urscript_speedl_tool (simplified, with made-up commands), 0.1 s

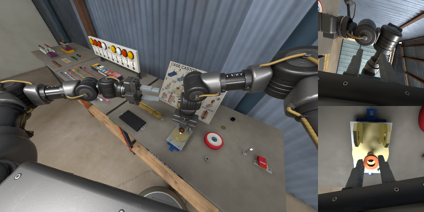R 126 500 310, 1 100 0, 92 -1 -40, 30. L -9 271 324, 97 0 -23, 0 -100 0, 34. Base. Camera 595, 0 72 70, 100 0 0

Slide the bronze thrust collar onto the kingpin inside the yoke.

right: speedl(in_tool([0.000, 0.000, 0.000, 0.02, -0.03, -0.05]), a=5)
right: rq_move(196)
left: speedl(in_tool([0.000, 0.000, 0.000, 0.00, 0.00, 0.00]), a=5)
left: rq_move(177)
set_base([0.000, 0.000, 0.00])
